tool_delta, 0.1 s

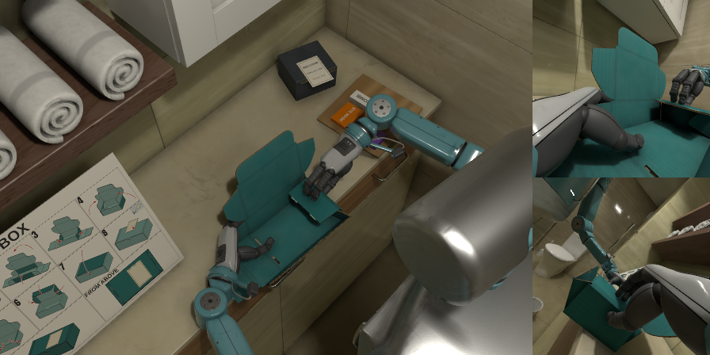R 75 1087 647, -42 83 -36, -62 -56 -55, 31, tips 16 24 124, 21 70 125, 5 71 124. L -61 1134 578, 66 48 57, 43 38 -82, 47, tips 27 -16 123, 21 -79 125, 4 -78 126. Base. Camera 2010, -3 84 54, 100 4 0

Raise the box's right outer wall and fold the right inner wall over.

R499494512512500501509t499494501i500504501m500503501 L487509509500495503513t468513495i500501499m500500500 B500500500
